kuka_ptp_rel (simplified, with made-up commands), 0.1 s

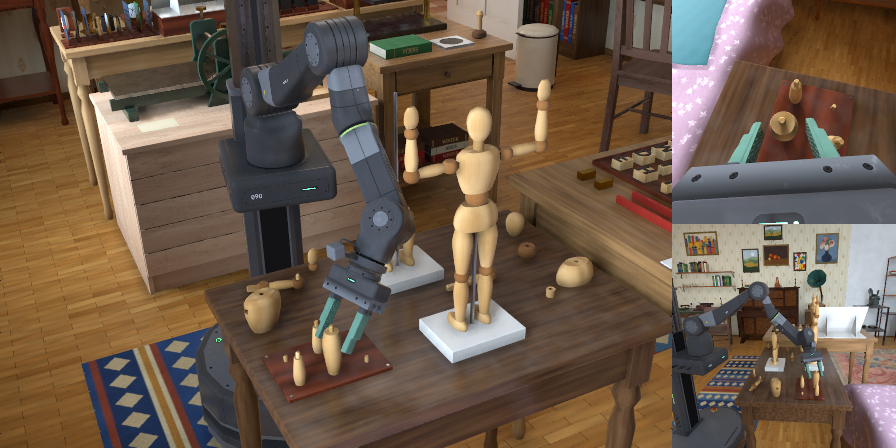R joints -12 71 63 -53 46 109, 777 -25 816, 31 -53 -79, -86 -51 0, 55. Torso joints 466. Base. Camera 1894 -256 1638, -87 19 -46, 24 97 -5

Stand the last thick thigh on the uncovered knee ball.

PTP_REL {A1 0.14, A2 0.38, A3 -0.29, A4 -0.28, A5 0.07, A6 0.06}
GRIP(30.3)
